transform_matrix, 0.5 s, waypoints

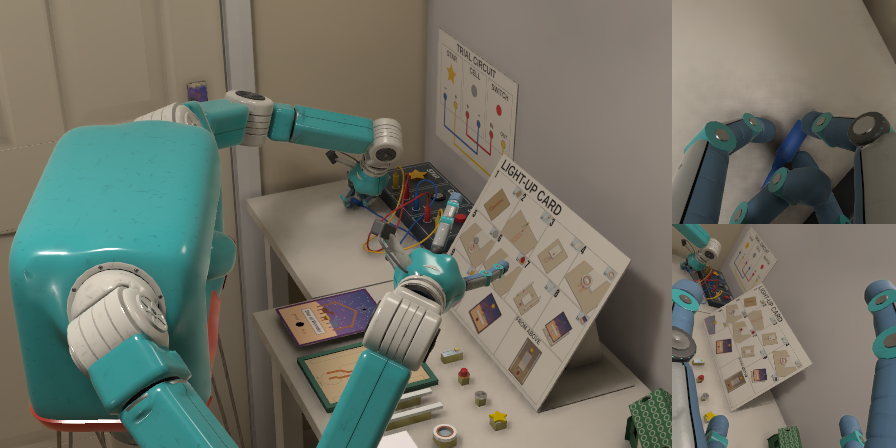R 438 -194 432, 32 94 -11, 94 -33 -12, 126, tips 0 -73 123, 72 0 123, 0 72 123, -72 0 123. L 359 716 13, -25 43 -87, -42 76 49, 0, tips 0 25 123, 17 0 124, 0 17 79, -17 0 124. Base. Camera 290 -1390 1159, 1 87 -50, 100 -2 -2
right matrix: 0.149 0.936 0.320 0.438 0.068 -0.333 0.941 -0.194 0.986 -0.119 -0.113 0.432; gripper: 0.126; thumb: 0.000 -0.073 0.123; index: 0.072 0.000 0.123; middle: 0.000 0.072 0.123; ring: -0.072 0.000 0.123
left matrix: -0.871 -0.423 -0.249 0.359 -0.491 0.759 0.428 0.716 0.008 0.495 -0.869 0.013; gripper: 0.000; thumb: 0.000 0.025 0.123; index: 0.017 0.000 0.124; middle: 0.000 0.017 0.079; ring: -0.017 0.000 0.124
base: 0.000 0.000 0.000

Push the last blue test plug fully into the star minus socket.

left matrix: -0.850 -0.448 -0.276 0.364 -0.526 0.725 0.444 0.717 0.002 0.523 -0.852 0.012; index: 0.016 0.000 0.122; middle: 0.000 0.017 0.080
